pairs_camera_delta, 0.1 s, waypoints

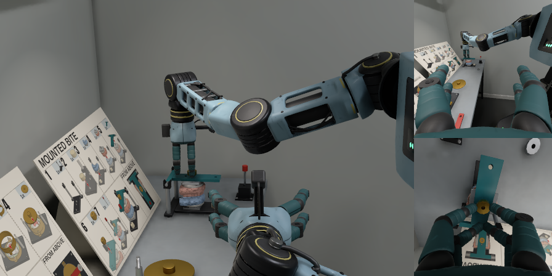R -58 82 1624, 3 95 30, 4 30 -95, 18, tips 19 -17 130, 19 18 130, -19 6 126, -19 -6 126. L 76 103 929, 7 -23 97, 100 -1 -7, 112, tips 19 66 131, 19 -66 131, -19 -66 131, -19 66 131. Base. Camera 679, -3 -95 -30

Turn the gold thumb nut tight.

R: position x=+0 y=+2 z=+3 rotation rx=+0.2 ry=+5.7 rz=+1.7 grip=-15 thumb thumb_x=+0 thumb_y=+12 thumb_z=-4 index index_x=+0 index_y=-19 index_z=-7 middle middle_x=+0 middle_y=-7 middle_z=-2 ring ring_x=+0 ring_y=+7 ring_z=-2 | L: position x=+0 y=+0 z=+0 rotation rx=+0.0 ry=+0.0 rz=+0.1 | base forward=+0 left=+0 turn_left=+0.0
